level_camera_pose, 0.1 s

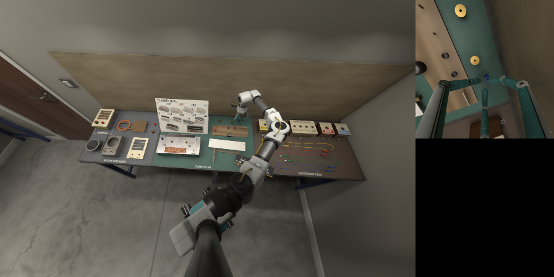R 282 1024 729, 10 99 8, 79 -13 61, 24, tips 0 -18 199, 16 9 200, -16 9 199. Base. Head -35 62. Camera 1080, 0 89 46, 100 0 0
R570756432510599508579487561024t500500500i500500500m500500500 B500500500 E500500

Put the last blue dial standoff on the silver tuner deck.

R574759434511599509578486561024i499500500 E501500
